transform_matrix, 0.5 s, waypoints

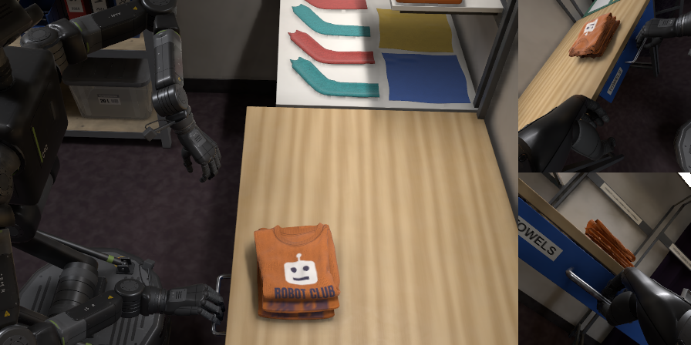R 493 -247 717, 70 -1 -72, 72 5 70, 0, tips 16 40 123, 20 48 122, 7 45 122, -12 48 120, -29 53 110. L 407 92 837, -12 7 -99, -84 52 14, 29, tips 15 -25 124, 21 -69 125, 4 -69 125, -13 -70 122, -28 -72 109. Base. Camera 624 -980 2009, -3 68 -74, 100 4 0
right matrix: -0.030 0.715 0.698 0.493 0.999 0.050 -0.008 -0.247 -0.040 0.697 -0.716 0.717; gripper: 0.000; thumb: 0.016 0.040 0.123; index: 0.020 0.048 0.122; middle: 0.007 0.045 0.122; ring: -0.012 0.048 0.120; little: -0.029 0.053 0.110
left matrix: -0.530 -0.840 -0.119 0.407 -0.848 0.524 0.075 0.092 0.000 0.140 -0.990 0.837; gripper: 0.029; thumb: 0.015 -0.025 0.124; index: 0.021 -0.069 0.125; middle: 0.004 -0.069 0.125; ring: -0.013 -0.070 0.122; little: -0.028 -0.072 0.109
base: 0.000 0.000 0.000

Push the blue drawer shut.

right matrix: -0.024 0.716 0.697 0.498 0.999 0.041 -0.008 -0.248 -0.034 0.697 -0.717 0.720; thumb: 0.021 0.079 0.099; index: 0.020 0.032 0.114; middle: 0.005 0.040 0.119; ring: -0.011 0.045 0.119; little: -0.027 0.049 0.109
left matrix: -0.530 -0.840 -0.117 0.407 -0.848 0.524 0.074 0.092 -0.001 0.139 -0.990 0.837; gripper: 0.030; thumb: 0.015 -0.024 0.124
